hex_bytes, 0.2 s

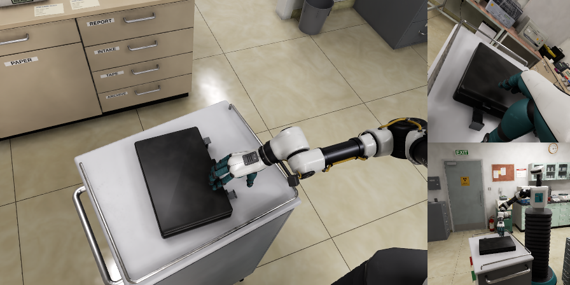R 123 909 482, -23 97 -5, -95 -24 -19, 96, tips 15 -12 123, 20 102 125, 4 107 125, -13 107 122, -28 104 102. Camera 1887, 6 82 57, 100 -8 0

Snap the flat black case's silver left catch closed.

7FB80A813800800800000800800800800800800800800800800800800800800800
